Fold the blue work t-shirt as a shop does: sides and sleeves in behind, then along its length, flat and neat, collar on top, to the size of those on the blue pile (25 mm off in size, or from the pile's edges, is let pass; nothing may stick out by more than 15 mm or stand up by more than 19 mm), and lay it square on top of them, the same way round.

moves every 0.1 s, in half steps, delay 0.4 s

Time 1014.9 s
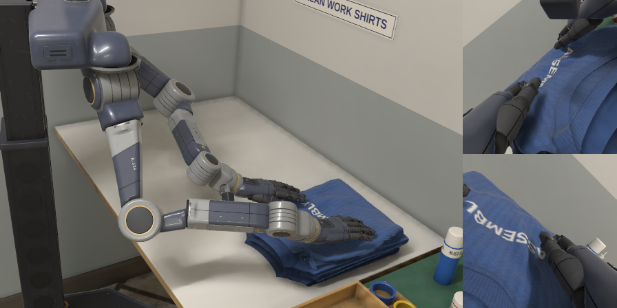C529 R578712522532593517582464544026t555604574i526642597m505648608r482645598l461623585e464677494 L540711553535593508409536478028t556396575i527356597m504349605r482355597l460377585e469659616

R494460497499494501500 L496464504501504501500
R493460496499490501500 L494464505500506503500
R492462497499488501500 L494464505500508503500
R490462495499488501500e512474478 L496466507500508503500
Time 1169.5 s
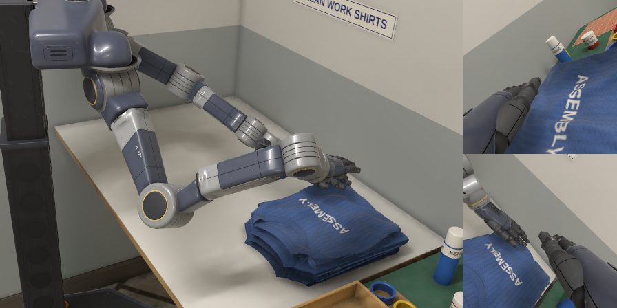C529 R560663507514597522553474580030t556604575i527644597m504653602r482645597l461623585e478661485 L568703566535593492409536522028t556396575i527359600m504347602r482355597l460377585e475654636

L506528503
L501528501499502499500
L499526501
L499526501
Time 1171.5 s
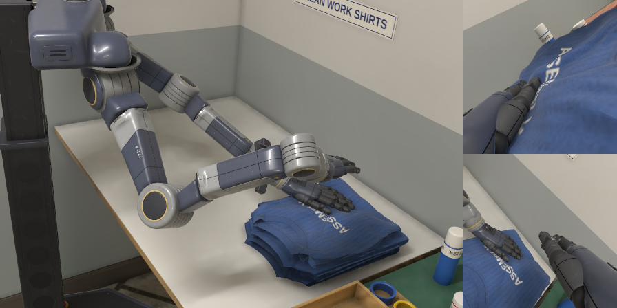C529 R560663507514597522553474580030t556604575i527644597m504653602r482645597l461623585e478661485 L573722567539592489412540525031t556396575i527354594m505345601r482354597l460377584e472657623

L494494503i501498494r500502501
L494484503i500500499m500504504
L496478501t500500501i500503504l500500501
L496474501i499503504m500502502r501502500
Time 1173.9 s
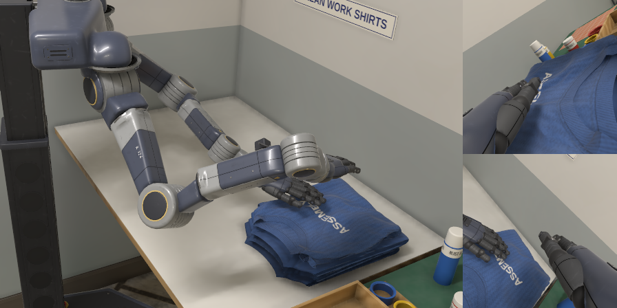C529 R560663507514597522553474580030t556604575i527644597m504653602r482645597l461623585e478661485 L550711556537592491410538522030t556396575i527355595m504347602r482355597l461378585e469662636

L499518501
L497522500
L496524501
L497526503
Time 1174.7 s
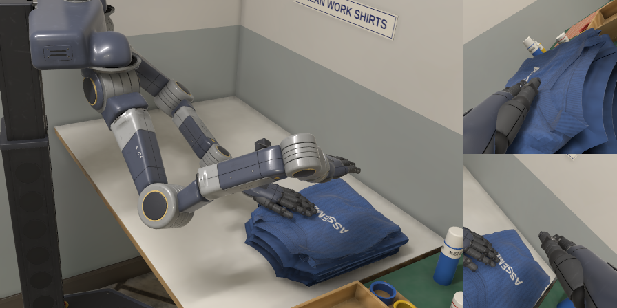C529 R560663507514597522553474580030t556604575i527644597m504653602r482645597l461623585e478661485 L545718554536593491410537523030t556396575i527355595m504347602r482355597l461378585e467666634

hold
L499502501r500501502l499500500
hold
Lr500502503
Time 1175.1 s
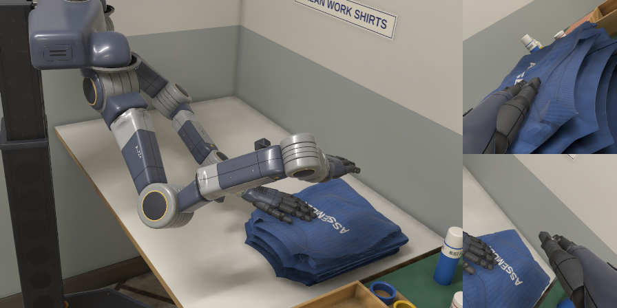C529 R560663507514597522553474580030t556604575i527644597m504653602r482645597l461623585e478661485 L545721554537592491410538523030t555396575i527355595m504346601r482354596l460377585e466667633

Lm501501502r500502502
Lr500501501
L497500503l500500501
L497494503r500502502
L497486503r500503502
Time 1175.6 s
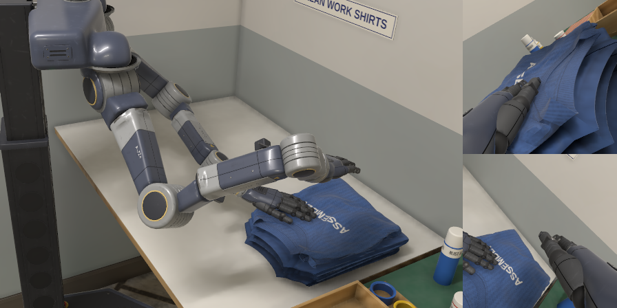C529 R560663507514597522553474580030t556604575i527644597m504653602r482645597l461623585e478661485 L546722554537592491410538523030t555396575i527355595m504346601r482354597l460377585e466667632

L497478500r500503502e511488503
L497474500
L499472501m500500499r500499500
L499470501r500498499
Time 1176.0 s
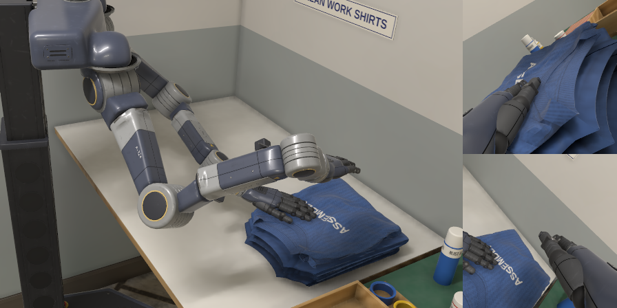C529 R560663507514597522553474580030t556604575i527644597m504653602r482645597l461623585e478661485 L546721554537592491410538523030t555396575i527355595m505346602r482354597l460377585e466667633

L499468501499498501500
L497466503500498503500
L496464501
L496464504501502501500
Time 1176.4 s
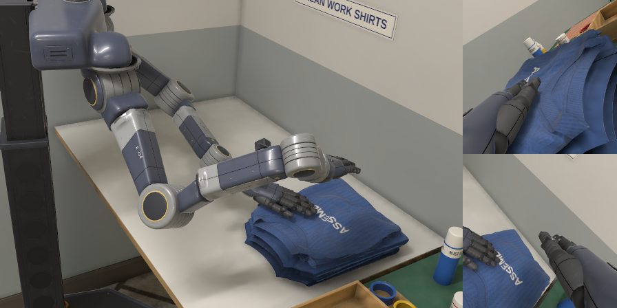C529 R560663507514597522553474580030t556604575i527644597m504653602r482645597l461623585e478661485 L546716554537593491410538523030t555396575i527355595m505347603r482357599l460377585e467665634

L496464504501500504500
L496462504e513482505
L493460504500498503500e513480505
L491462505501498504500
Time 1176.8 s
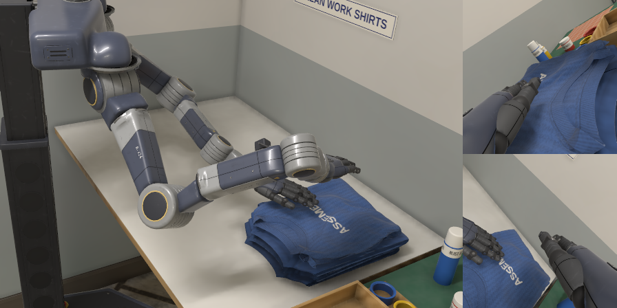C529 R560663507514597522553474580030t556604575i527644597m504653602r482645597l461623585e478661485 L545709554535593491409537522030t555396575i527355595m505347602r482355598l460377585e469663635

L493460504500496503500
L493462507500494503500
L490462507503494503500
L490460507503494503500
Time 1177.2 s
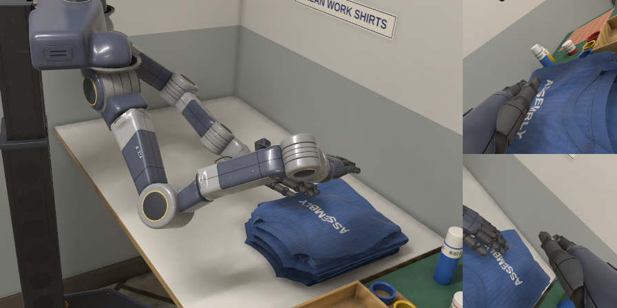C529 R560663507514597522553474580030t556604575i527644597m504653602r482645597l461623585e478661485 L545702554533594492408534521030t555396575i527355595m505347602r482355598l460377585e471660637

L487462507500494503500
L486464508500494503500
L488464511500494503500
L487464510501496504500e511480500
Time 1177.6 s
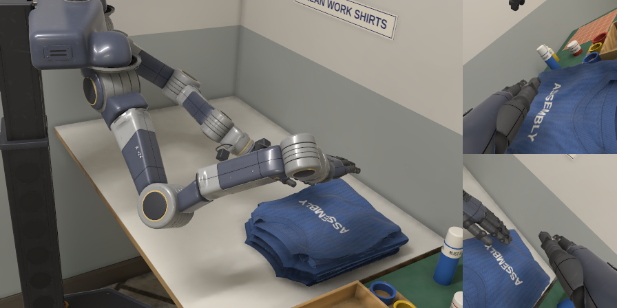C529 R560663507514597522554474580030t556604575i527644597m504653602r482645597l461623585e478661485 L543693556531595494407532518030t555396575i527355595m505347602r482355598l460377585e472658638

L486466508501496504500
L486466508500496503500
L486468508500496503500
L486470511501494501500
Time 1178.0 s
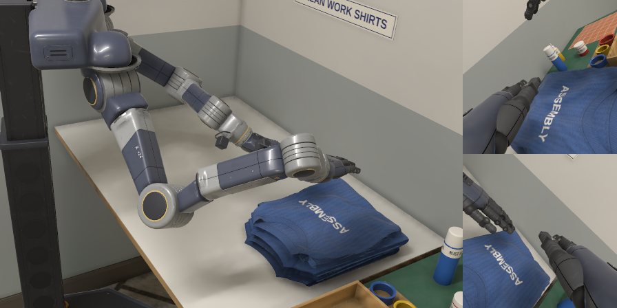C529 R560663507514597522553474580030t556604575i527644597m504653602r482645597l461623585e478661485 L541685557529596495406530514030t555396575i527355595m505347602r482355598l460377585e474656638

L484472509501496501500
L486474508500496503500
L487476510500496503500
L487478510501496501500
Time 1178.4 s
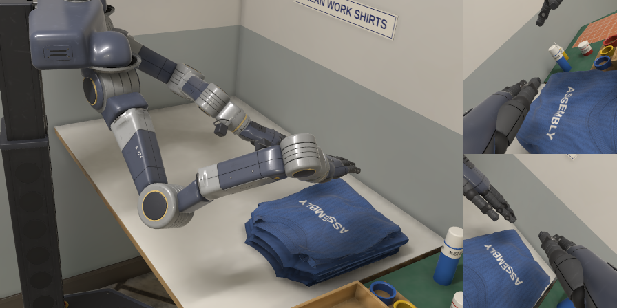C529 R560663507514597522553474580030t556604575i527644597m504653602r482645597l461623585e478661485 L538678559527596496404527511030t555396575i527355595m505347602r482355598l460377585e475653638

L488480508501498501500
L489482505500498503500
hold
L496496501
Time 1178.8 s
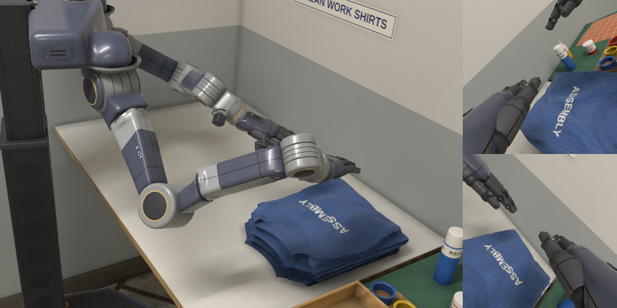C529 R560663507514597522553474580030t556604575i527644597m504653602r482645597l461623585e478661485 L535673561525597497404525508030t555396575i527355595m505347602r482355598l460377585e476651638

hold
hold
R503504506500502500500
R508510509501504499500
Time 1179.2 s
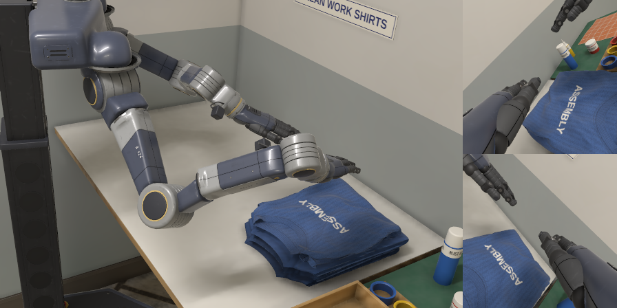C529 R560663507514597522553474580030t556604575i527644597m504653602r482645597l461623585e478661485 L534670562524597498403524506030t555396575i527355595m505347602r482355598l460377585e477650638

R512516510501506499500
R514518509500506497500
R515518510500506497500
R514520512501506499500
R515522513501508499500
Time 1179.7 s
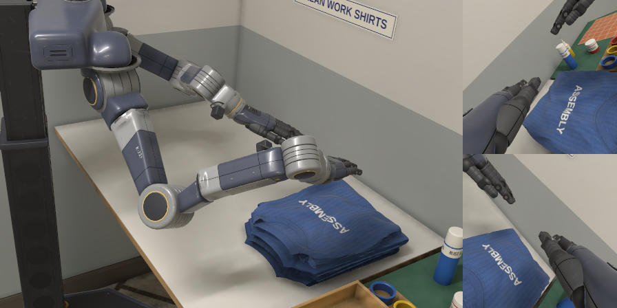C529 R562665508515596522555473579030t556604575i527644597m504653602r482645597l461623585e478662485 L534670562524597498403524506030t555396575i527355595m505347602r482355598l460377585e477650638

R518524513501508499500
R518524513501508499500
R518528513500508497500
R518530516500508497500
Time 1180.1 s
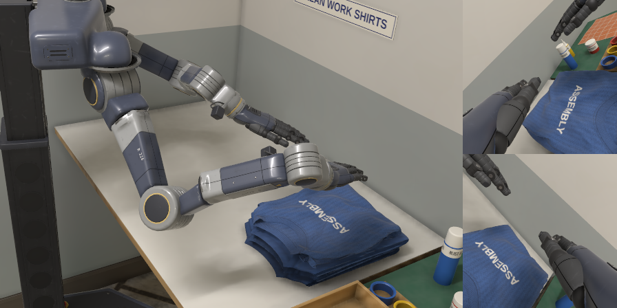C529 R566670511517596522558472576030t556604575i527644597m504653602r482645597l461623585e478664488 L534670562524597498403524506030t555396575i527355595m505347602r482355598l460377585e477650638

R518528516501508499500
R519530515501510499500
R518530516500510497500e498512510
R518532516500510497500e497512511 Le504494502
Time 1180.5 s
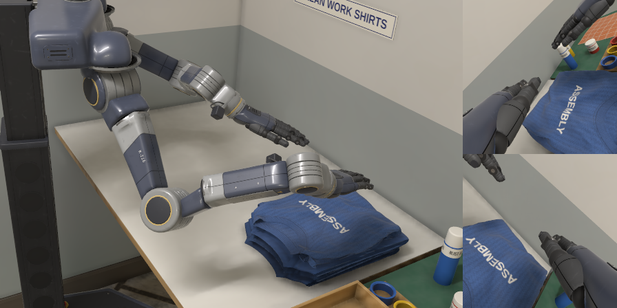C529 R570676513519596522563471572030t556604575i527644597m504653602r482645597l461623585e478667490 L534670562524597498403524506030t555396575i527355595m505347602r482355598l460377585e477650638

R518532516503510497500e500512514
R519532518503510497500
R518534519500510497500
R516534517500510497500
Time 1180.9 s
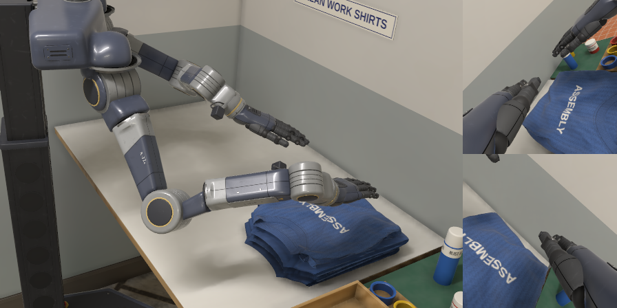C529 R575683517522595521567470567030t556604575i527644597m504653602r482645597l461623585e478670493 L534670562524597498403524506030t555396575i527355595m505347602r482355598l460377585e477650638

R516534517503510497500
R516534517503510497500
R515534516500510497500
R515534519500508497500
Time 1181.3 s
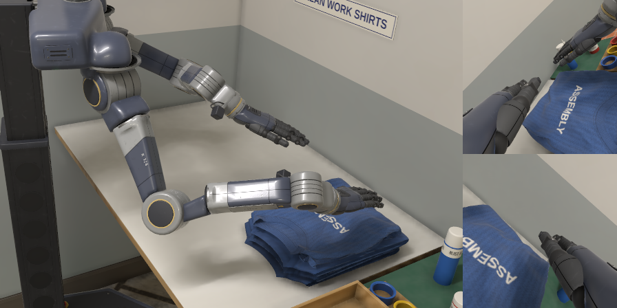C529 R580691520524595521572468562030t556604575i527644597m504653602r482645597l461623585e477673497 L534670562524597498403524506030t555396575i527355595m505347602r482355598l460377585e477649638

R515534519502508496500
R515532519502508496500
R514532520501506499500
R511532517501506499500
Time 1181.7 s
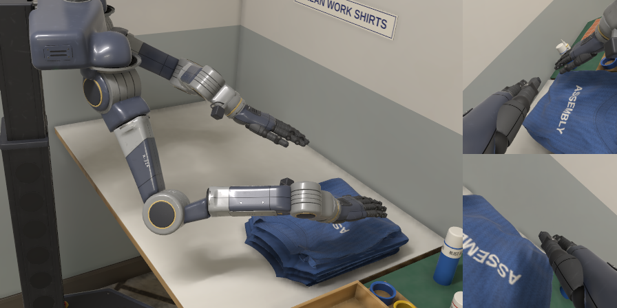C529 R584699524527594520576466556030t556604575i527644597m504653602r482645597l461623585e477676501 L534670562524597498403524506030t555396575i527355595m505347602r482355598l460377585e477649638

R510532513502506496500
R505530509500506497500
R501530507500504497500
R498530504
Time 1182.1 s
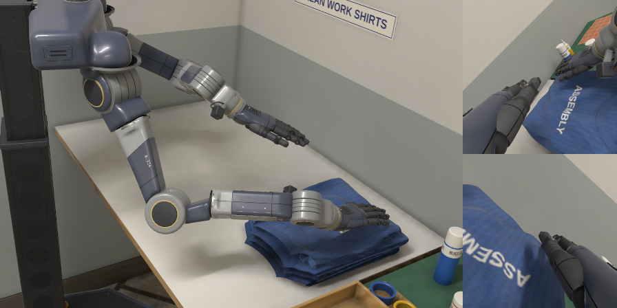C529 R588707528529593520578464551030t556604575i527644597m504653602r482645597l461623585e477678505 L534670562524597498403524506030t555396575i527355595m505347602r482355598l460377585e477649638

R498528504
R499526501
R499524501
R499522501
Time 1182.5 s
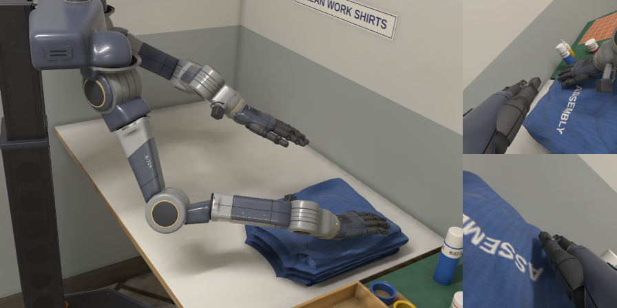C529 R589714529532593520579463548030t556604575i527644597m504653602r482645597l461623585e477679508 L534670562524597498403524506030t555396575i527355595m505347602r482355598l460377585e477649638

R499520501
R496514501i500499501
Ri500498502
R499508501m500498502
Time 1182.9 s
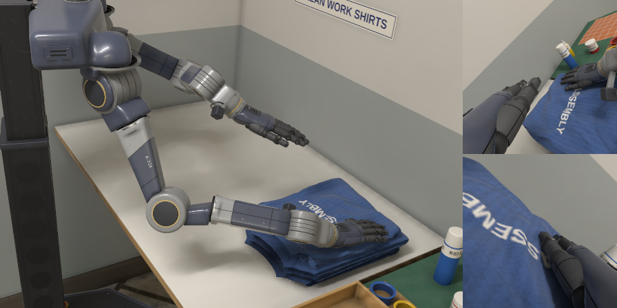C529 R590720529532592520579462548030t556604575i527644596m504654602r482645597l461623585e477680509 L534670562524597498403524506030t555396575i527355595m505347602r482355598l460377585e477649638

R500506503498500504500i500497503m500497503r500499502
R500506503 L499498501
R501506504i500497504m500497503
R503506503i500497504m500497503r500498502
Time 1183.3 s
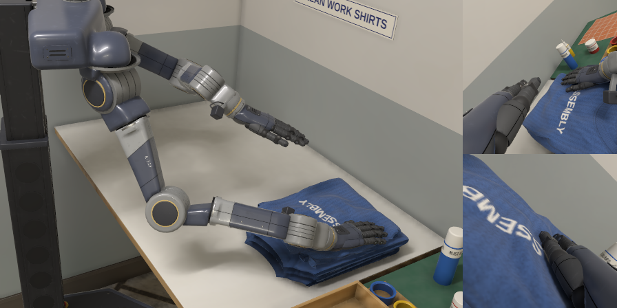C529 R590721529534592520578461548031t555604574i527645595m504655600r482646596l461623585e477680510 L534670562524597498403524506030t555396575i527355595m505347602r482355598l460377585e477649638

R503506503
R503508503i499496504
R504508504m499498503
R504508504
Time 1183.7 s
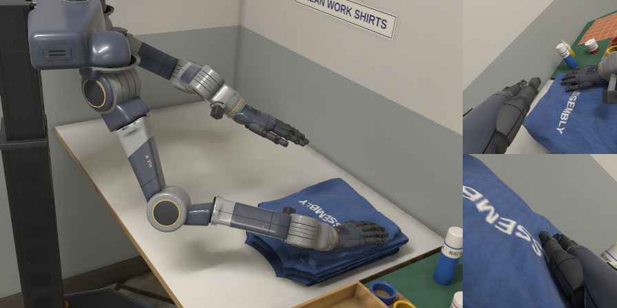C529 R590721530534592521578460548030t556604574i527645595m505654601r482646597l461623585e477680510 L534670562524597498403524506030t555396575i527355595m505347602r482355598l460377585e477649638

R504508504
hold
R503508503r499499501
R504508504m500497503
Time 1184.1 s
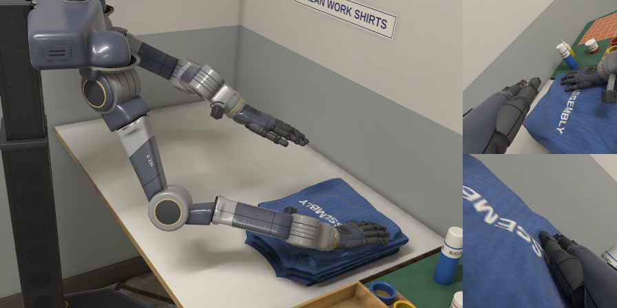C529 R591721530534592521578460548030t556604574i527643597m505654601r483645598l461623585e478679510 L534670562524597498403524506030t555396575i527355595m505347602r482355598l460377585e477649638

R504508504t499500500
R503508503
hold
Rm499498503
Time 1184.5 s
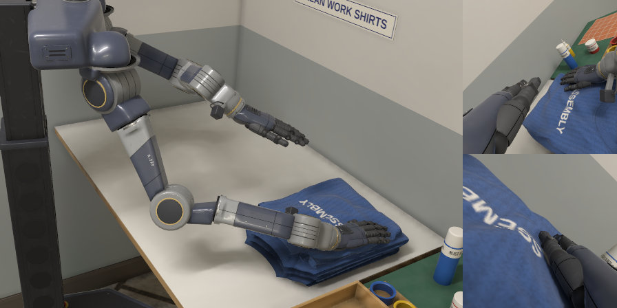C529 R592721530534592521578460548030t556604574i527643597m504654602r482644598l461623585e479679510 L534670562524597498403524506030t555396575i527355595m505347602r482355598l460377585e477649638

Rt499501501
hold
Ri500498503r501500500
hold
Rm499498502
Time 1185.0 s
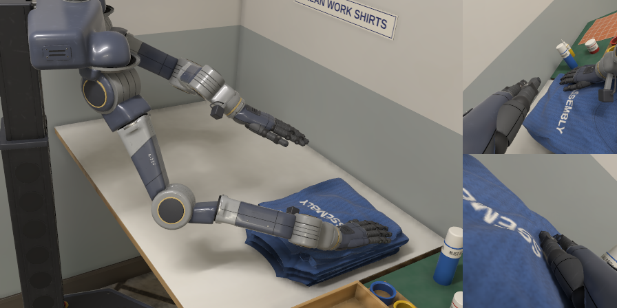C529 R593721531534592521578460548029t556604574i527643597m505653602r482644598l461623585e480679510 L534670562524597498403524506030t555396575i527355595m505347602r482355598l460377585e477649638

hold
hold
Rt498500501
R500502503
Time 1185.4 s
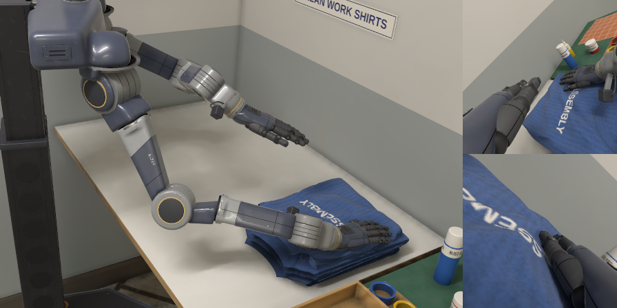C529 R593721531534592521578460548029t556604574i527644597m504653602r482645598l461623585e480679510 L534670562524597498403524506030t555396575i527355595m505347602r482355598l460377585e477649638

R500494503e506492489
R499484501
R497478500
R499470501m500499501
R497466500t501500500i500500499m500499500
R496464501i500502498m501501498
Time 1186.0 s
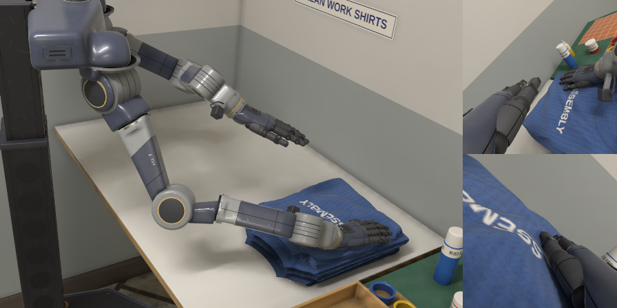C529 R593720531534592521578460548029t555604575i527643598m504653603r483645597l461623585e480678510 L534670562524597498403524506030t555396575i527355595m505347602r482355598l460377585e477649638

R493464501t501500499
R490462498499498501500t501500499m500502498
R489460494499496501500m500501499
R487460493499496501500i500500499
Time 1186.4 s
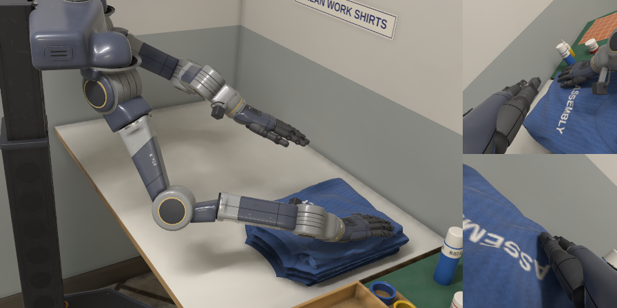C529 R593715531532593520579462548027t554604575i527641600m504651604r483644598l461623585e480678508 L534670562524597498403524506030t555396575i527355595m505347602r482355598l460377585e477649638

R485460492499496501500
R482458490499496501500i500500499
R481458488500494503500
R480460491500490503500
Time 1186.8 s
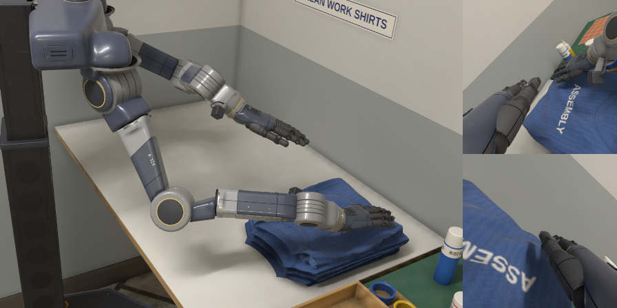C529 R592707530531593519579463549029t556604574i527643597m504653602r483644598l461623585e480677506 L534670562524597498403524506030t555396575i527355595m505347602r482355598l460377585e477649638

R481462488499490501500e505484479
R481460488499490501500
R478460488499490501500
R476460487497488503500
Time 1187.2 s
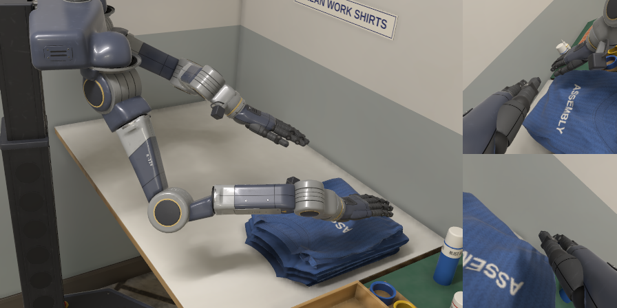C529 R588699527529594520577465553029t556604574i527643597m504653602r483644598l461623585e479676503 L534670562524597498403524506030t555396575i527355595m505347602r482355598l460377585e477649638

R475460485497488503500
R475462485499490501500
R475462485499490501500
R474464484498490504500
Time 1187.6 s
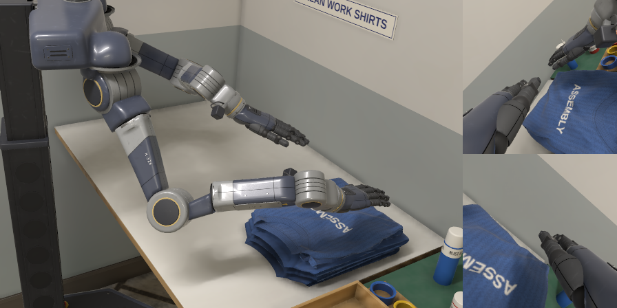C529 R584691525527594521573466559029t556604574i527643597m504653602r483644598l461623585e479673499 L534670562524597498403524506030t555396575i527355595m505347602r482355598l460377585e477649638

R474464484498490504500
R474466484499490501500
R471468484499490501500
R471468484499490501500
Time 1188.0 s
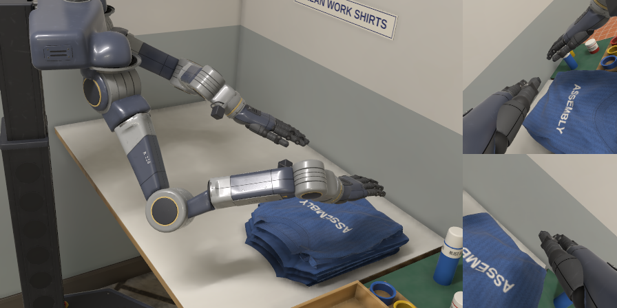C529 R579683521524595521569468565029t556604574i527643597m504653602r483644598l461623585e480670495 L534670562524597498403524506030t555396575i527355595m505347602r482355598l460377585e477649638

R471470484499490501500
R474472484497492503500e498482480
R474474484498492504500
R474474484500492503500
